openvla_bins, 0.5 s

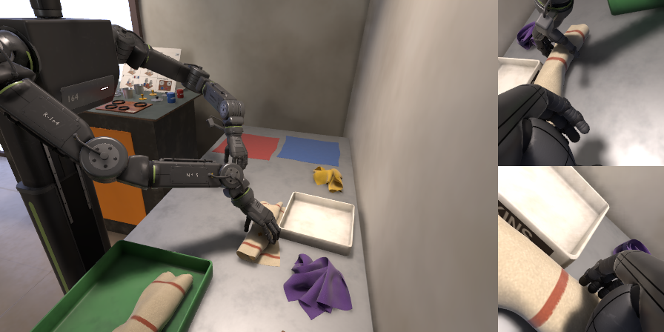R 34 193 806, -3 88 48, 94 19 -29, 74, tips 12 -4 104, 17 82 105, 3 83 105, -10 84 102, -23 81 89. L -70 8 971, -28 81 52, -48 -58 66, 33, tips 13 -16 104, 18 -62 105, 3 -62 105, -11 -62 102, -23 -64 91. Base. Camera 1383, 3 -88 -48

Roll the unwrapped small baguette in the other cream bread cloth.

128 129 128 128 128 128 233 128 128 128 128 128 128 128 128 128 128 128 128 128 128 128 128 128 128 128 128 128 104 128 128 128 128 128 128 128 128 128 128 128 128 128 128 128 128 128 128
